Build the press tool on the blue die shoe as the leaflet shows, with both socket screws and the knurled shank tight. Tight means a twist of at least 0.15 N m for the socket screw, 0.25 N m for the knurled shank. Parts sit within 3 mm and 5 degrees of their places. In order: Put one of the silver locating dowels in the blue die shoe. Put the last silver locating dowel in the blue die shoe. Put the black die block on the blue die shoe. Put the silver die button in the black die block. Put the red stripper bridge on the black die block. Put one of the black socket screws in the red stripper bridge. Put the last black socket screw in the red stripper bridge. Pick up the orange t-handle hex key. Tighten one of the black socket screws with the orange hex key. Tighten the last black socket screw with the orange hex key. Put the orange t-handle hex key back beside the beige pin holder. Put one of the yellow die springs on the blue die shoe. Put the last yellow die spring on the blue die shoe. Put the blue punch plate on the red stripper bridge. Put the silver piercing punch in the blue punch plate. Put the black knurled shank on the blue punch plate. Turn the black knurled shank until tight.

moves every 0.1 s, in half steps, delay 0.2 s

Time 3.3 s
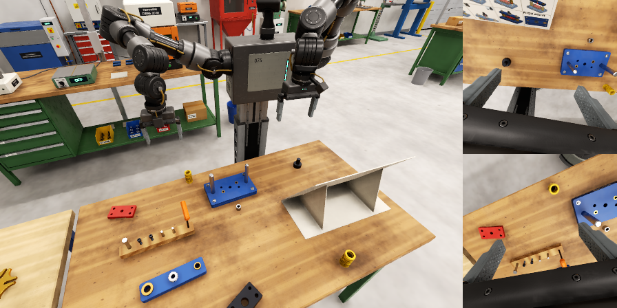C540 R439624414500600500598500522110e405535461 L560601415500600500402500478110e601506465

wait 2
R498500501
R494500502
R491502505499500498500
R488504507499498496500
R483506508499498496500e485512522
R480508511499498496500e484512525
R480510513498496494500e481518528
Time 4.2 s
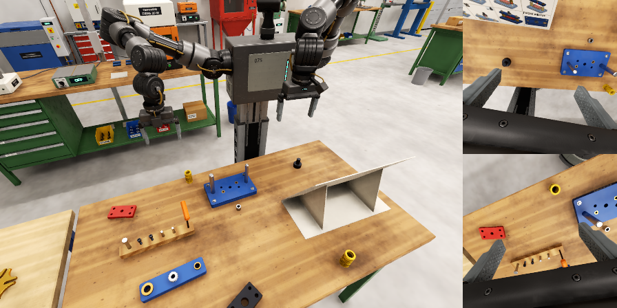C540 R437625415502600500597498522110e402538465 L560601415500600500402500478110e601506464

R483512514497494492500
R483516514498494491500
R484522515498492491500
R487526516498490491500
R493530513499488488500
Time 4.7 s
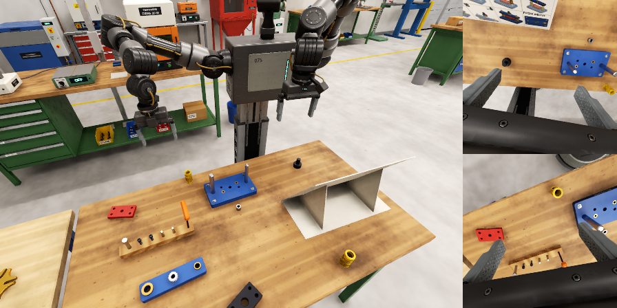C540 R432628418508600498596492526110e396545472 L560601415500600500402500478110e601506464

R499532511497486487500e479552522
R507536509497484487500e478558517
R516540508496480485500e482566509
R522540505496476485500e487568500
R528540500496472485500e491568492
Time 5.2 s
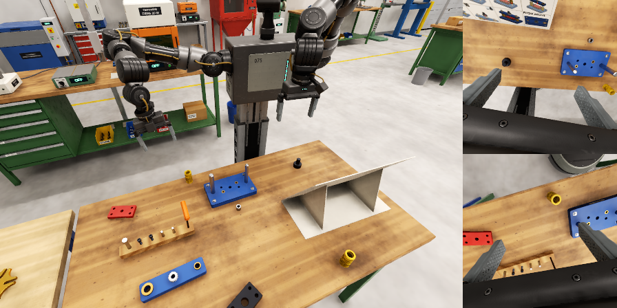C540 R432636421519598497591483538110e391558477 L560601415500600500402500478110e601506464

R536540497494470487500e494564487
R541538493494468487500e498562478
R548536490494464489500e502558468
R552532485493460491500e509552460
R552528482491458492500e511548456
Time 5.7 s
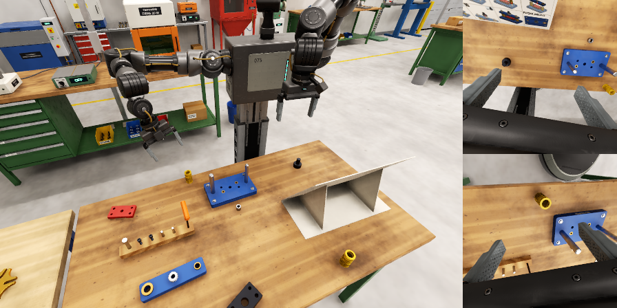C540 R440646420532595500575474561110e390574473 L560601415500600500402500478110e601506464

R552520479491458492500e516538452 Le501498502
R554516478491456495500e518528445
R554510475488452497500e523518439 L501500502
R550506473486450501500e526510436
R540500473488454504500e527498438
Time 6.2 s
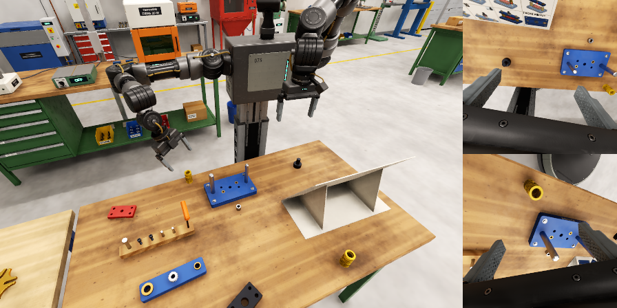C540 R453652416537593506546476585110e394583460 L560601415500600500402500478110e601506465

R532496472488456507500e528486442
R519494472486458508500e524480450
R509492473487462510500e523474459
R503488472489464511500e523470459
R498484471488466514500e521466463
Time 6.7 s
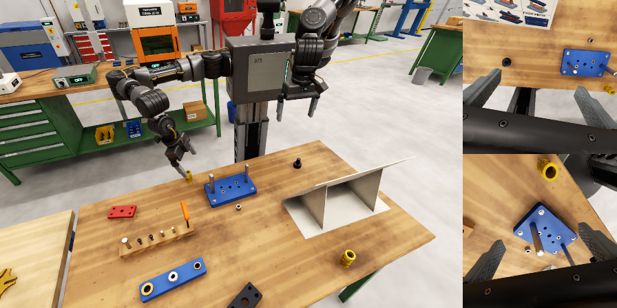C540 R461652409530595509510488599110e401580447 L560601415500600500402500478110e601506465

R493482472488468514500e522462470
R489482473490470516500e522460473
R486480476491474515500e518464478
R483478478491476515500e515466483
R481478479493480513500e516460488
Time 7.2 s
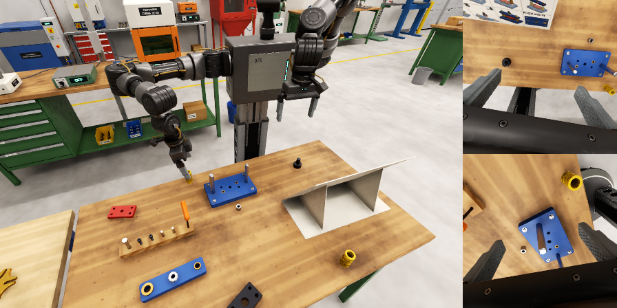C540 R460648402516599506483497598110e407571439 L560601415500600500402500478110e601506465

R482480481493482513500e513466490
R482480484494486512500e512468493
R484480487496488511500e511470494
R486484488496490508500
R490488490498492507500
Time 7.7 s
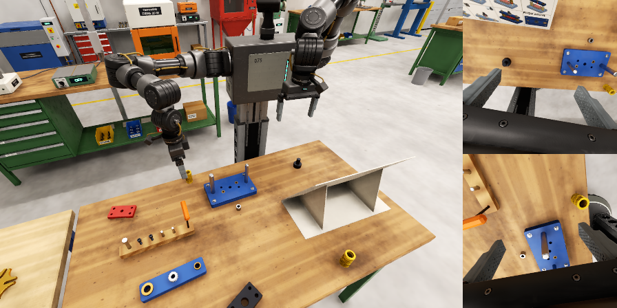C540 R455643397504600502467500595110e410563437 L560601415500600500402500478110e601506465

R493492495498496504500
R496496498498498504500
hold
hold
R501496494500500500460e503490498
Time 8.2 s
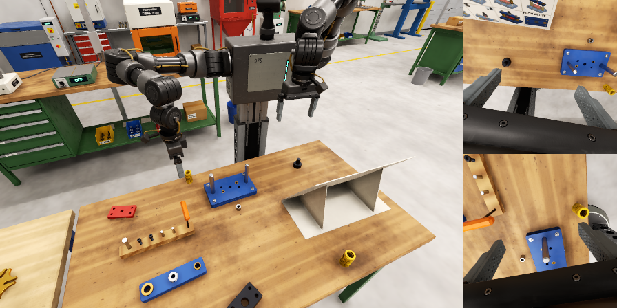C540 R453641395500600500463500593110e411561436 L560601415500600500402500478110e601506465

R499494486500500500460e509480495
R496506462500500500460e520478484
R493524439500500500460
R490542413500500500460
R488556397500500500469
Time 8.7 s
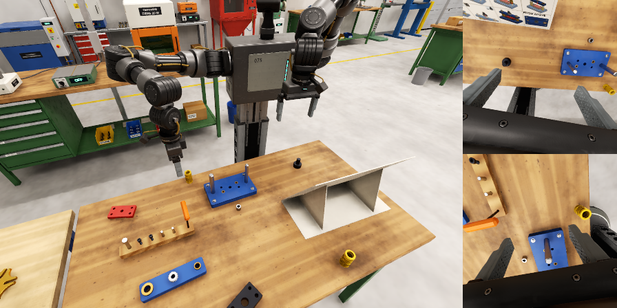C540 R452642391500600500463500593068e414558433 L560601415500600500402500478110e601506465

R486566392
R485574394
R487582403
R490588416
R494582444
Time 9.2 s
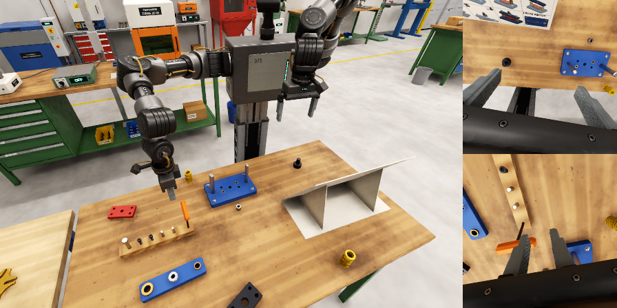C540 R449657366500600501463499593030e431567417 L560601415500600500402500478110e601506465

R495572468
R497552487
R499534498
R501516502
hold
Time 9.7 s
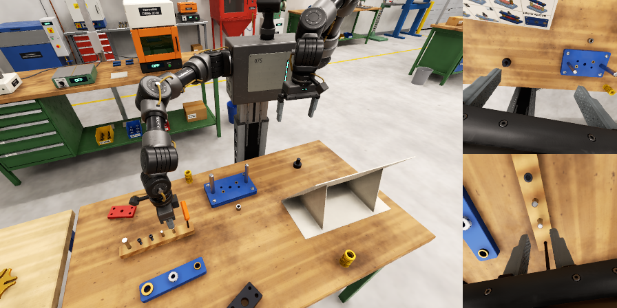C540 R448674355500600501463499593030e441578411 L560601415500600500402500478110e601506465

hold
R500500500
hold
R500506500
R498518501
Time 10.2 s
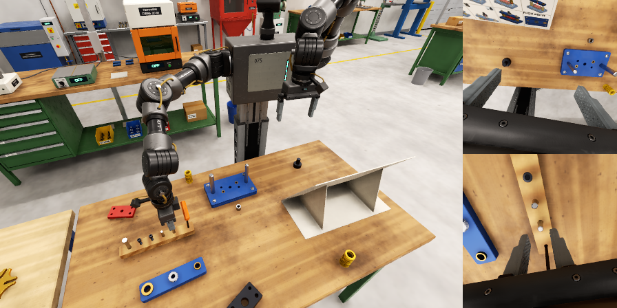C540 R448675355500600500463500593030e441579411 L560601415500600500402500478110e601506465

R501528502
R501534502
R501534502
R500526500
R500516500
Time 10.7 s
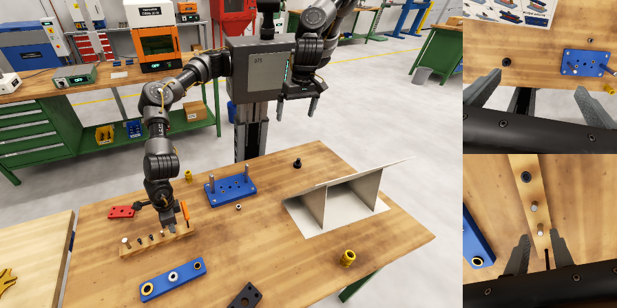C540 R448681355500600500463500593030e442584410 L560601415500600500402500478110e601506465

hold
hold
hold
R500500500500500500470
hold
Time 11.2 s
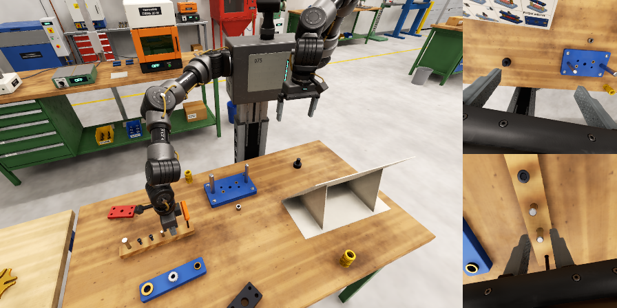C540 R448684355500600500463500593030e443585410 L560601415500600500402500478110e601506465

hold
hold
hold
hold
R501488502
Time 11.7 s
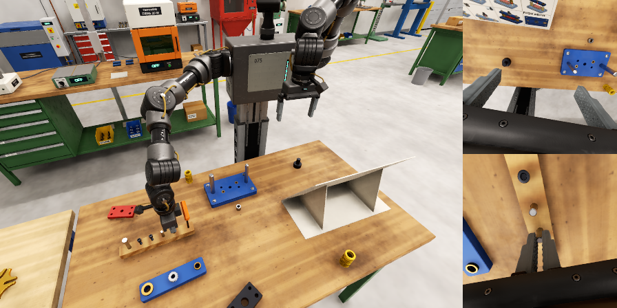C540 R448684355500600500463500593008e443585410 L560601415500600500402500478110e601506465

R501472502
R498460504
R496462508500498500500
R485466530502496499500
R471472556502494499500
R466472586500494500500
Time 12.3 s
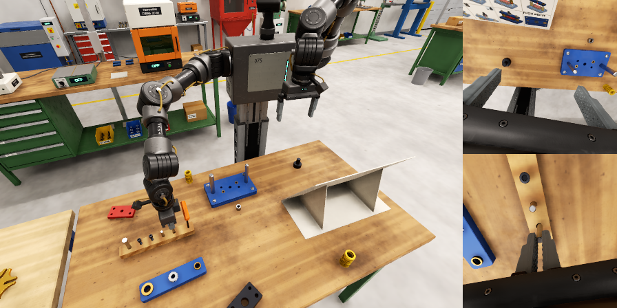C540 R447677356500600500462500593008e438579412 L560601415500600500402500478110e601506465

R472472609500492500500
R496466621502490499500
R525460623502488499500
R555454617502488499500e447476555
R570454611502488499500e470476536
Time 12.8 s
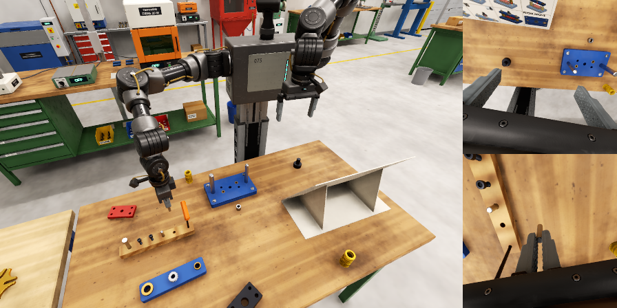C540 R442670380500600500456500590008e414573430 L560601415500600500402500478110e601506465

R582454604503490500500
R588456599503490500500
R600452584503488500500
R612456567503488500500
R615470539503488500500e579464430
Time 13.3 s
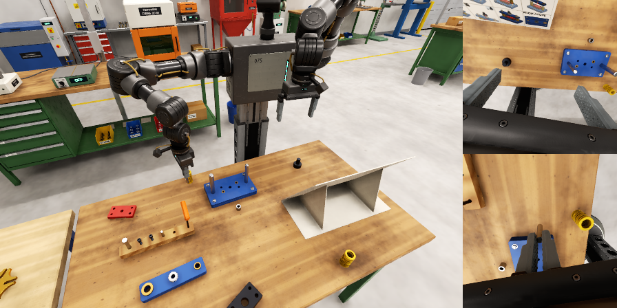C540 R461658407500600499448501585008e412567433 L560601415500600500402500478110e601506465

R611488509502490499500
R595524491502492499500
R573566486
R547596491502498499500
R523602494
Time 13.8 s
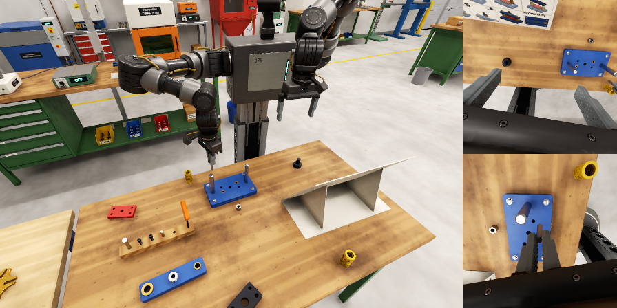C540 R486656412500600500440500580008e432566417 L561601415500600500402500478110e601506465

R509586498499498498500e523556484
R501558502
R501532502
R500514500
R500504500
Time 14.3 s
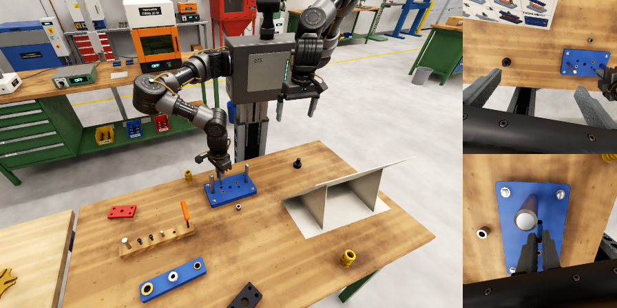C540 R491676411500600500439500580008e438578412 L560601415500600500402500478110e601506465

hold
hold
R500508500
R500516500
R500520500
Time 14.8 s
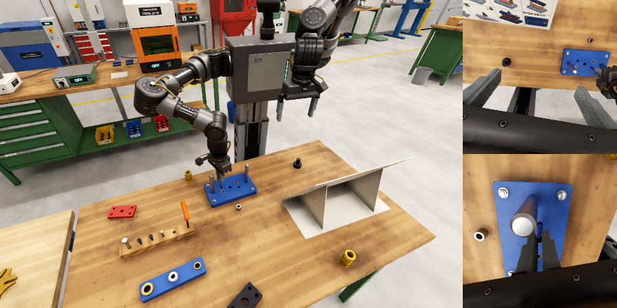C540 R491678411501600500439500580008e438578412 L560601415500600500402500478110e601506465

R500518500
R501518502
R501518502
R500512500
hold
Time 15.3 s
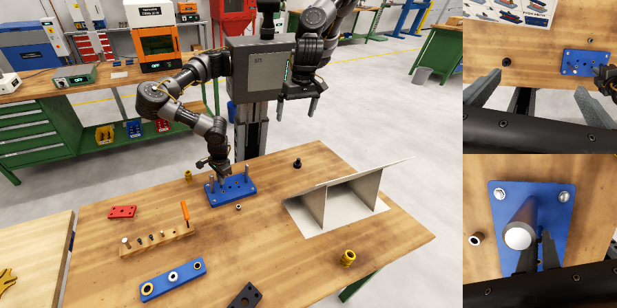C540 R491683411500600500439500580008e438582412 L560601415500600500402500478110e601506465

hold
hold
R500504500500500500522
hold
hold
hold
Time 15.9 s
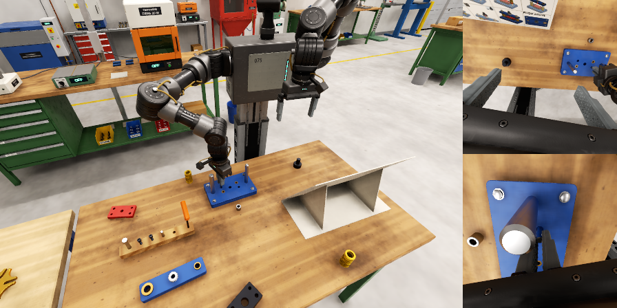C540 R491683411500600500439500580019e438583412 L560601415500600500402500478110e601506465

R500496500
R501484502
R501472502
R500462500
R497454500
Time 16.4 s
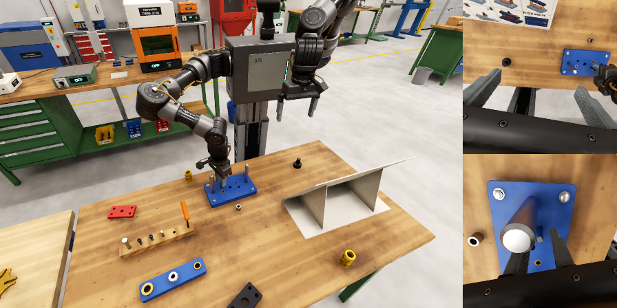C540 R491681411501600500439500580030e438581412 L560601415500600500402500478110e601506465

R496432498501498502500
R491410495501492502500e484434512
R476404489500478500500e471428525
R454416480500460500500
R426448467500436500500
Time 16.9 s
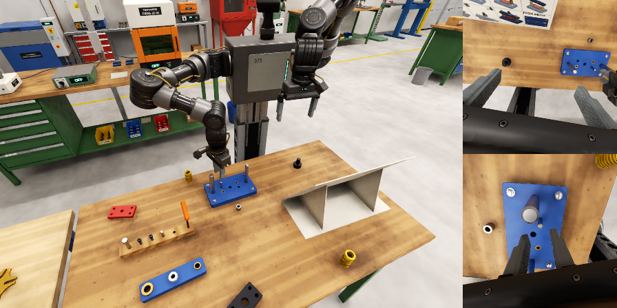C540 R488663410500600500434500576030e434568415 L560601415500600500402500478110e601506465

R403482454500418500500
R394512446500406500500
R395524438500402500500e454512539
R403530432498400501500
R412530421498398501500
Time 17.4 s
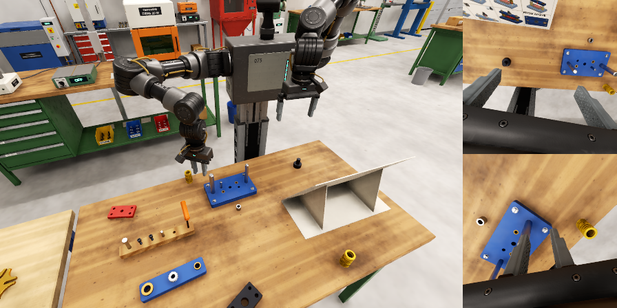C540 R466659399501600501401501516030e418566427 L560601415500600500402500478110e601506465

R421532410498394501500
R429532398498394501500
R439534387498394501500
R449534380498396501500e561534444
R459540384497402500500e580554440
